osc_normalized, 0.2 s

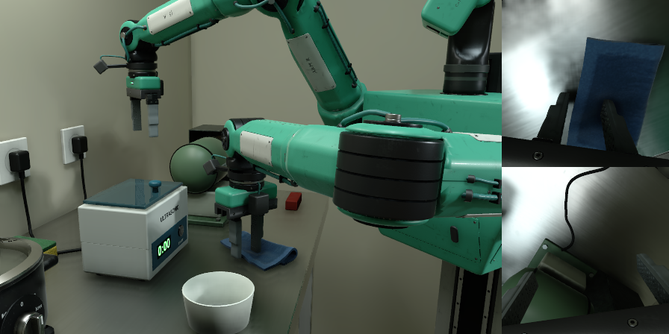R 491 -518 204, 0 0 -100, 0 -100 0, 110. L 420 -162 18, 0 1 -100, -99 -14 0, 36. Camera 820 517 351, -50 -84 -22, -86 51 1

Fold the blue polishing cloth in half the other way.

[0.000, 0.000, 0.000, 0.000, 0.000, 0.000, -1.00, -0.027, -0.002, 0.002, 0.003, 0.002, -0.002, 0.60]
